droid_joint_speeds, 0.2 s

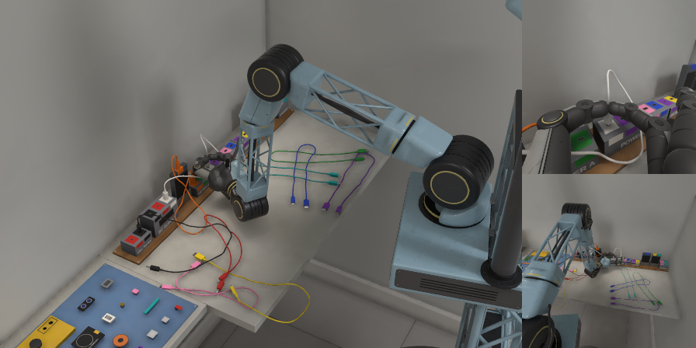R joints 14 69 1 106 32 -86 89, 807 -318 910, 71 -70 -1, -70 -71 -5, 0, tips 0 -12 159, 30 114 165, 0 7 162, -30 114 166. Torso joints 593. Base. Camera 116 1435 2290, 22 -76 -61, -96 -27 -2

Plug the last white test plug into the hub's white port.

[0.00, 0.04, 0.00, -0.03, 0.00, -0.01, 0.00, 1.00, 0.000, 0.007, -0.004, 0.000, -0.008, 0.006, 0.000, -0.005, -0.005, 0.000, 0.000, 0.000, 0.000, 0.000, 0.000, 0.00]
